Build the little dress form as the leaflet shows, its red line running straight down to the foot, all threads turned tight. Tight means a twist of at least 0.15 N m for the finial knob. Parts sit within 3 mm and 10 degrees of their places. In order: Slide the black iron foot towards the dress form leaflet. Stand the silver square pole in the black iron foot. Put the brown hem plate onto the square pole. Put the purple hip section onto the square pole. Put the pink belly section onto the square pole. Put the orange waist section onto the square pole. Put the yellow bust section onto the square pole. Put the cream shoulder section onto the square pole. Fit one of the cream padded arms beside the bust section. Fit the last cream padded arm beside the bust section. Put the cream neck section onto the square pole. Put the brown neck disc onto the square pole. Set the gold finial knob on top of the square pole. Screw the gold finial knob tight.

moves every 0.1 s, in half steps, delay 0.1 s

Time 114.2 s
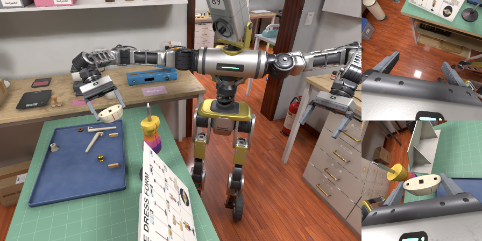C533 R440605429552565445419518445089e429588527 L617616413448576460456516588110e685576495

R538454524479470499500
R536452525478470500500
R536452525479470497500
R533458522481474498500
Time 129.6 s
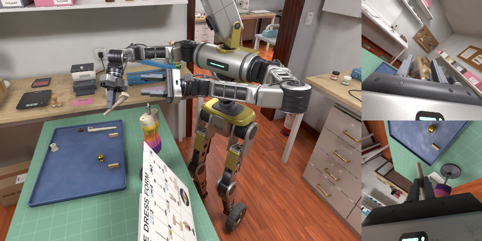C533 R429618452493576436555556561014e437596556 L464582432402494480487444582042e574574404

L468560577502490463497
L476554567500492467500
L483546557500494473500
L489534538499496480500
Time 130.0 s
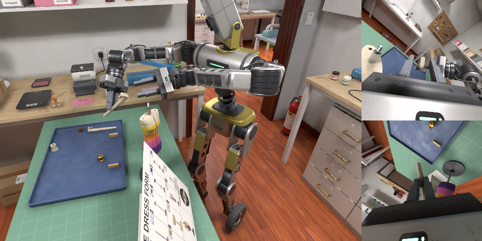C533 R430618451493576435557556560014e437596556 L458594446405516474469448580039e560567411

L493520523499498489500
L497508512499500494500
L500502504501500497500
hold
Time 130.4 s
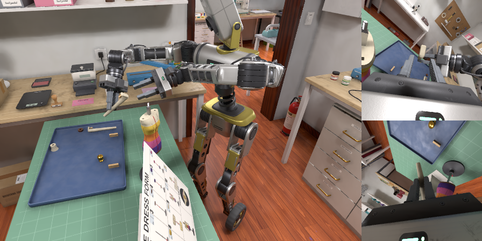C533 R430618451493576435557556560014e437596556 L456599452408526472463452579039e553566415

hold
hold
L482504495
L466510490501500502500
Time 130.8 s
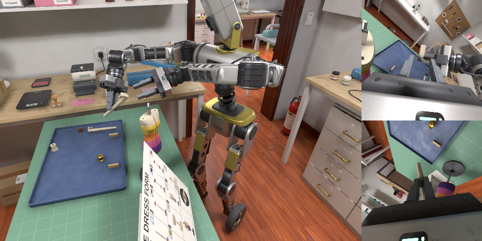C533 R430618451493576435557556560014e437596556 L456599452408526472463452579039e553566415

L460512490
L464510490501502502500
L471506494
L479506492
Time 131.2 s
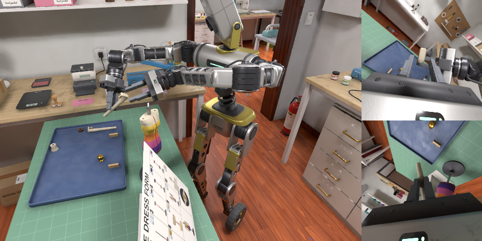C533 R430618451493576435557556560014e437596556 L448601450407525473464451579039e550569417

L489504496
L497502499
hold
L500500500500500500473
hold
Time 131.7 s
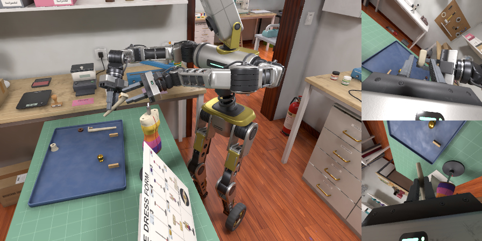C533 R430618451493576435557556560014e437596556 L446602449407525473464451579039e549570417

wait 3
L500500500500500500494
hold
hold
R500500500500500500518
hold
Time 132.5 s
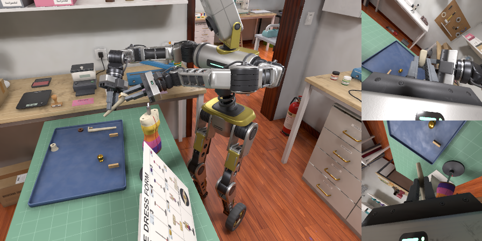C533 R430618451493576435557556560025e437596556 L446602449407525473464451579017e549570417

hold
hold
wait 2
R503480516
R504462536 L502500499
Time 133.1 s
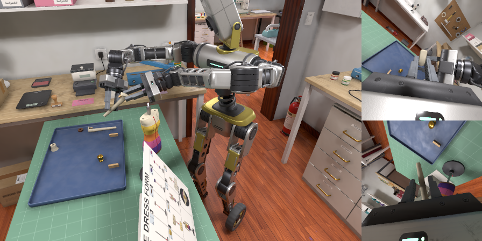C533 R430616452493576435557556560032e437595557 L445602449407525473464451579017e549570417

R507456561 L513500498501496493500
R512462581 L522500496503492483500
R514482595 L535500494503490474500
R515504601 L543502493504488467500e516450510
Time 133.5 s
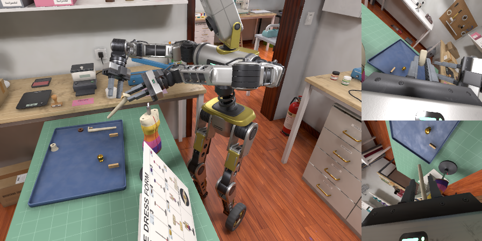C533 R432609468493576435557557560032e440592572 L450602448412536469455454576017e550565418

R516518603 L547502491505486464500e517450512
R518520602 L549502492505488464500e515458513
R515518592 L551504491505488464500
R513514578 L551502491505486464500
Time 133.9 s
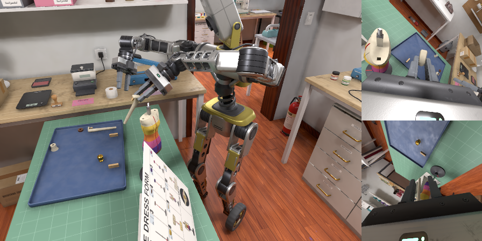C533 R435612488493576435557557560032e448590590 L459602447425556464439464571017e553557420

R508510554 L549502492504486463500
R505506533 L550502494504486463500
R503504516 L552500493503486465500
L551500491503486465500
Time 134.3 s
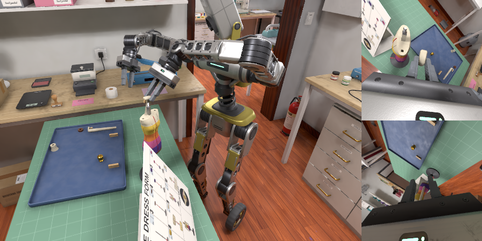C533 R437614499493576435557557560032e458587603 L472602445450576459423483562017e555551422

L548500493504488467500
L539500494505490473500
L529500495502492481500
L519500498501496488500
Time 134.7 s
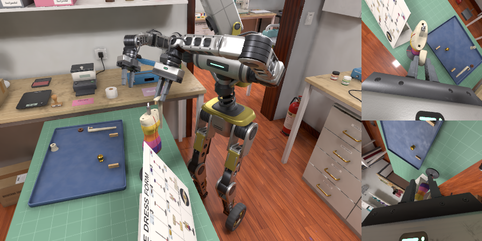C533 R437614499493576435557556560032e458587603 L480602444468585458417496556017e555550423

L508500498501498493500
hold
hold
hold
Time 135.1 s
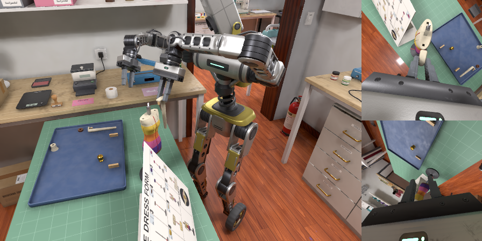C533 R437614499493576435557556560032e458587603 L482602443473587458416500555017e555550424

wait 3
L491502486
L485504474500498500500
L484506472
L488508479
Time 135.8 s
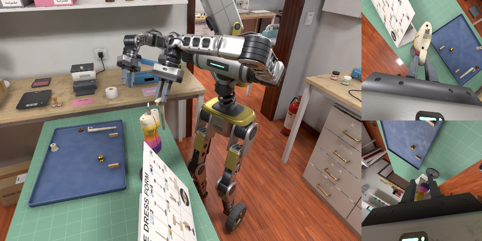C533 R437614499493576435557556560032e458587603 L480603441473587458416500554017e555551423

L495504489498500501500
hold
L500500500
hold
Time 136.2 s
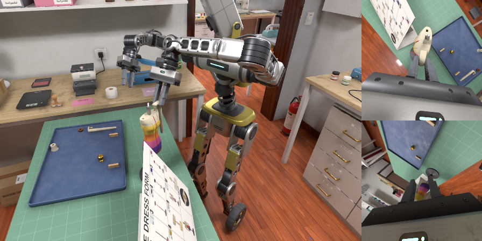C533 R437614499493576435557556560032e458587603 L479604438473586458416500554017e554552422

hold
L500502500
L500504500
L498506501
L498506501
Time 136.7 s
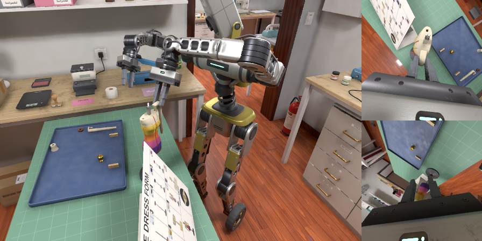C533 R437614499493576435557556560032e458587603 L478604438473586458416500554017e554552422

Le501496502
L500504500
L500504500
L500506500
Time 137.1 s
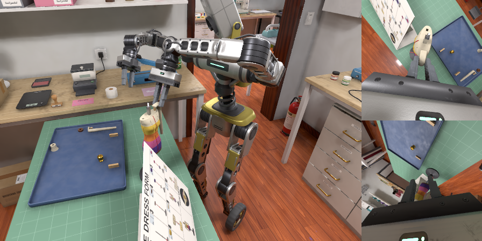C533 R437614499493576435557556560032e458587603 L478606438473586458416500554017e554552423

L500506500
L500508500
L500510500
L500512500
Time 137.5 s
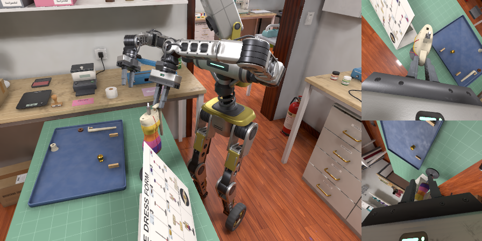C533 R437614499493576435557556560032e458587603 L478607438473586458416500554017e554553422

L500510500
L500508500
L500506500
hold
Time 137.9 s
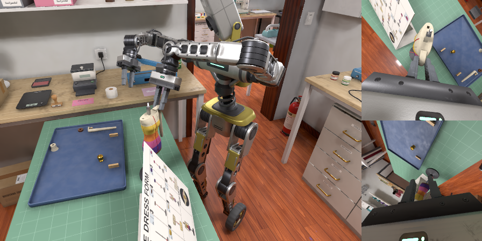C533 R437614499493576435557556560032e458587603 L478609438472586457416500554017e553553422

hold
L500500500500500500500
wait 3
L499500498500500500514
hold
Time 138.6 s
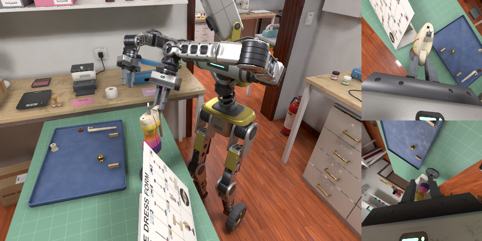C533 R437614499493576435557556560032e458587603 L478609438472586457416500554022e553553422

hold
hold
hold
hold
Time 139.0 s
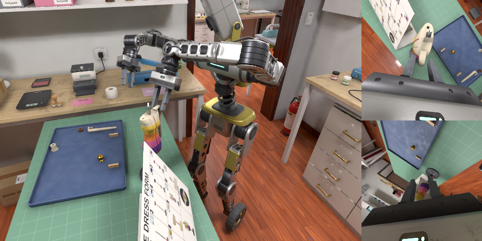C533 R437614499493576435557556560032e458587603 L478609438472586457416500554031e554553422

R490514503505496502500 L507482510502500499500
R478530504512490506500 L517460521
R469544506516484510500 L530444539
R464552508520480515500 L544446546
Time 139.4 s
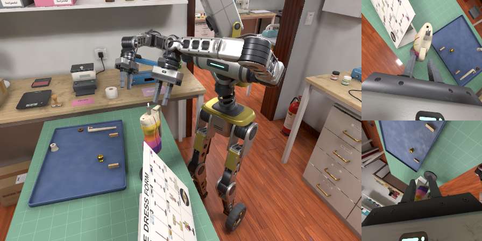C533 R433620499494580440550554568032e456588600 L482601442472586458416499554031e555550423

R460556510523478516500 L562470515
R459558511523478516503 L579500471e570494465
R458558509523478516500 L584518444e586506452
R458556509523478516500 L584524440
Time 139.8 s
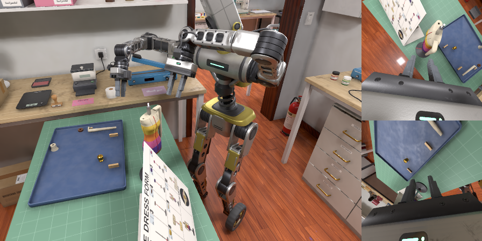C533 R424632501493588454531546583035e451590595 L497599439472586458416499554031e569548417

R456558510525478515500 L582524441
R456558510525478515500 L582526441
R456556510523478516500 L582526439
R457556512523478516500 L582524439e604538477
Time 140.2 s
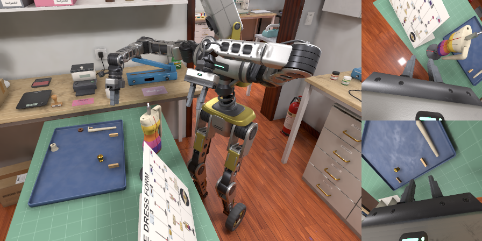C533 R414645504490594469512532594035e447594588 L515605426472586458416499554031e590555408

R457556512523480516500 L582524441e608542486
R456556510523480516500 L582524441e611550496
R456556510523478516500 L582526439
R456554510523478516500 L582524439
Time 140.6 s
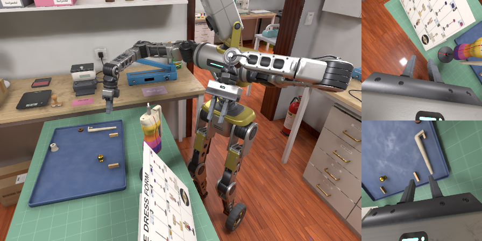C533 R405657506483597483493516599035e444599581 L533610413472586458416499554031e615566407

R460548508520480515500 L582524441
R468540507517484512500 L581524442
R478528506511490508500 L573522448
R486516502507494505500 L561518455
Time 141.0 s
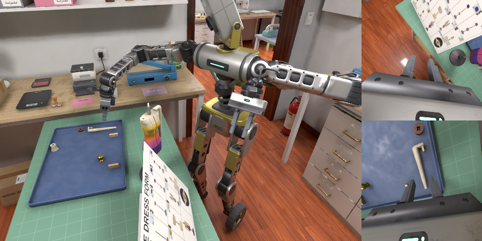C533 R398666507476597493480502598035e442602575 L550615401472587458416499554031e636582414

R492508502 L543512469
L528508480
R500500500500500500500 L513502489
L503500496
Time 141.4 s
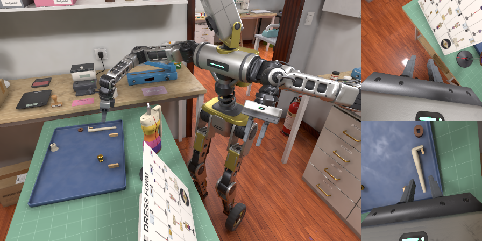C533 R397667508475597495479500598035e442602575 L557617396472586458416499554031e642587419

hold
hold
hold
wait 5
R496524497
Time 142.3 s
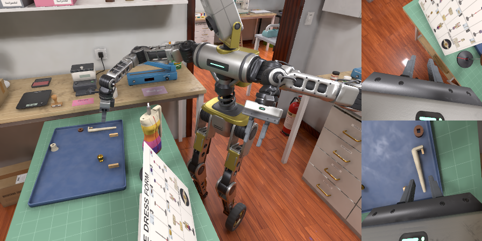C533 R397667508475597494479500598035e442602575 L557617396473586458416500554031e642587419

R495546494500498500500
R494558492
R493556495
R496546495e497508484
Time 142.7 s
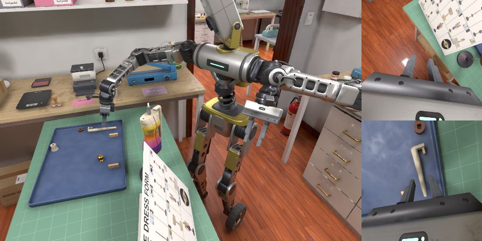C533 R395677506475597494478500598035e441607571 L557617396473586458416500554031e642587419

R496532497e498508487
R497514499e500506496
hold
R500500500
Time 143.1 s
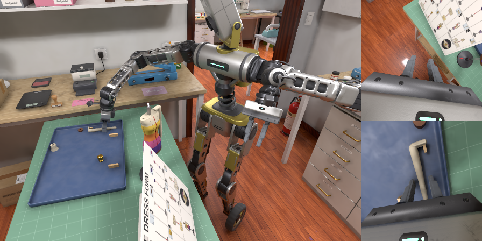C533 R395683506475597494478500598035e441608570 L557617396473587458416500554031e642587419

hold
R500500500500498500476
hold
hold
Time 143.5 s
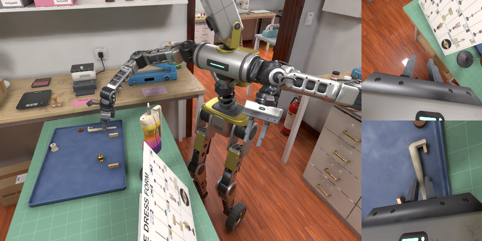C533 R395683506475597494477500597014e441608570 L557617396473586458416500554031e642587419

hold
hold
R500500500500502500496
R500500500500502500505
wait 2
R500474500
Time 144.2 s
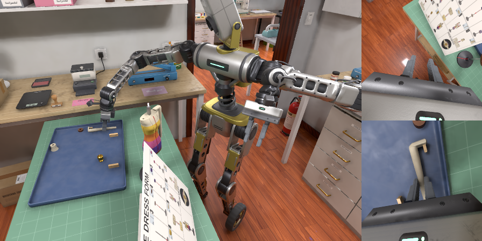C533 R395683506475597494478500598014e441608570 L557617396473586458416500554031e642587419

R502448499
R513424498497500495500
R530418497495498485500
R549428496491498476500
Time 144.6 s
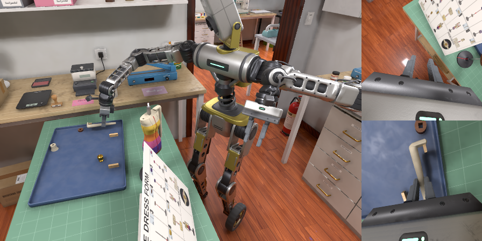C533 R396673506476597493478501598014e441604572 L557617396473586458416500554031e642587419

R566448495489500468500
R571458495486500462500
R570462493486498462500
R570462493486498462500
